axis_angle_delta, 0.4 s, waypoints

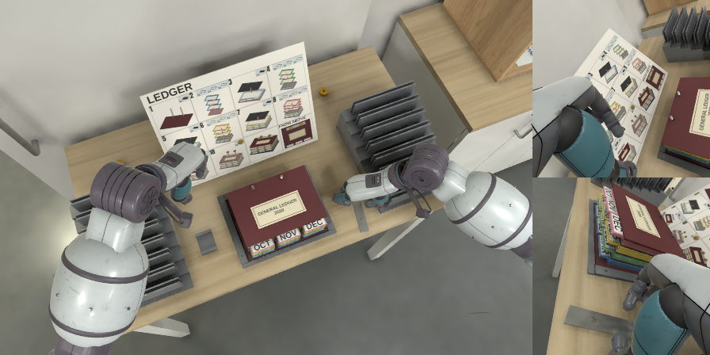R 722 -233 11, -1 -1 -100, 44 90 -1, 20, tips 24 29 133, 25 86 135, 9 54 93. L 833 158 258, 0 0 -100, -73 68 0, 23, tips 22 -28 153, 23 -88 154, 8 -55 93. Base. Camera 464 124 1114, 35 -13 -93, -36 -93 -1

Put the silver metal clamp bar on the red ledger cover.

right position: 0.0 -0.1 -1.4; rotation: 0.00 0.00 -1.00 1.8; gripper: 2.1; thumb: 0.0 0.0 0.0; index: 0.0 0.1 0.0; middle: 0.0 0.0 0.1
left position: 0.0 0.0 0.0; gripper: 2.3; thumb: 0.0 0.0 0.0; index: 0.0 0.0 0.0; middle: 0.0 0.0 0.0
